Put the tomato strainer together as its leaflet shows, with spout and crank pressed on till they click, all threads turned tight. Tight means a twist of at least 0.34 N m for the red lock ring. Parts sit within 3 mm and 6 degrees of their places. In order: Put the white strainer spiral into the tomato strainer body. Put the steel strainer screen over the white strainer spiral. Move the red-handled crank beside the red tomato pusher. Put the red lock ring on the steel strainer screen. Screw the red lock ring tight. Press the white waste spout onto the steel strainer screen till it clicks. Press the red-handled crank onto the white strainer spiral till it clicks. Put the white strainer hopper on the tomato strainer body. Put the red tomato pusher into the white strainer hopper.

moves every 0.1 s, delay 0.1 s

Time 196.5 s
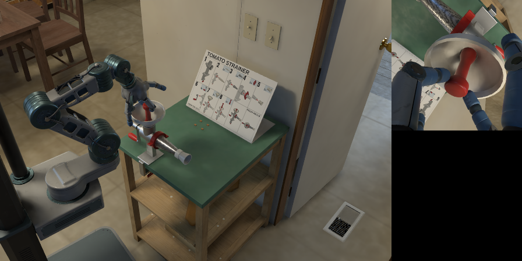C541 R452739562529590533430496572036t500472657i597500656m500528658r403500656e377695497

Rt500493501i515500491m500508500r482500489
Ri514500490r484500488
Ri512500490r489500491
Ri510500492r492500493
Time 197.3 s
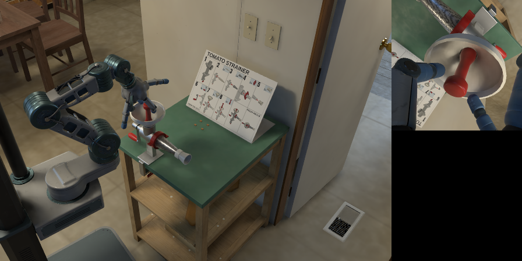C541 R452739562529590533430496572057t500462658i623500639m500539658r377500639e377695497

R493470492m500512500
R492462491
R493457491
R494458493500500500500
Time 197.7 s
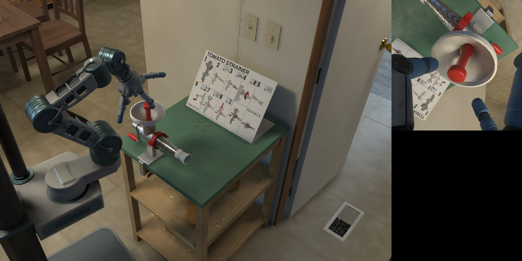C541 R449728559530590533430496572083t500449658i624500638m500551658r377500638e381695492

R496467495
R497477498
R498488499
hold
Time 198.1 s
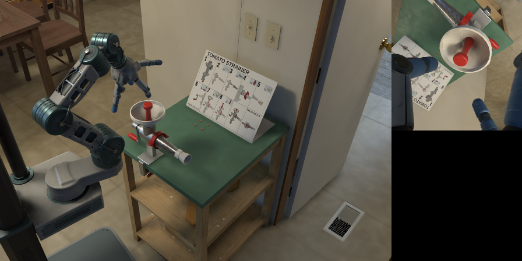C541 R446713556530590533431497572084t500448658i624500638m500552658r377500638e390692486

R500500500
hold
hold
hold
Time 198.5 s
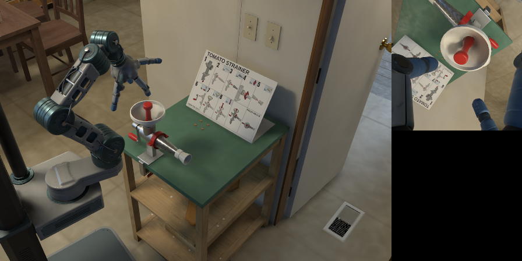C541 R446712556530590533431496572084t500448658i624500638m500552658r377500638e391692486

hold
hold
hold
hold
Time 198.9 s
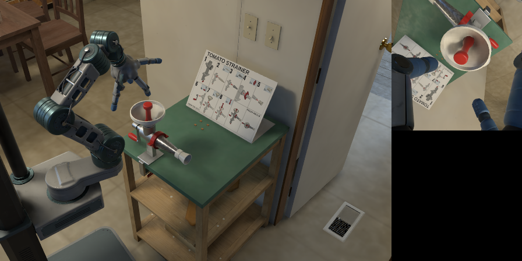C541 R446712556530590533431496572084t500448658i624500638m500552658r377500638e391692486

done
